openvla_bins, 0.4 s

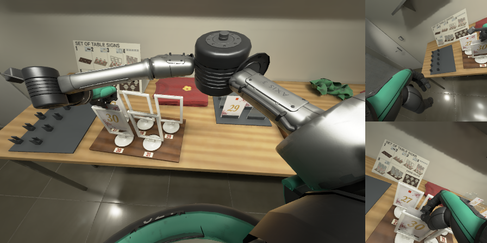R -279 -63 465, -18 46 87, 25 -83 50, 0, tips 15 41 123, 23 50 125, 7 51 124, -10 43 56, -22 42 51. L -519 62 80, 0 66 75, 48 66 -58, 22, tips 15 -28 124, 24 -65 125, 6 -65 125, -10 -40 66, -21 -39 60. Base. Head -17 48. Camera 557, 1 -65 -76

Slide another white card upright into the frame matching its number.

128 129 129 128 128 128 0 128 128 128 128 128 128 128 128 128 128 128 128 128 128 128 128 128 128 128 128 128 59 128 128 128 128 128 128 128 128 128 128 128 128 128 128 128 128 128 128 128 128
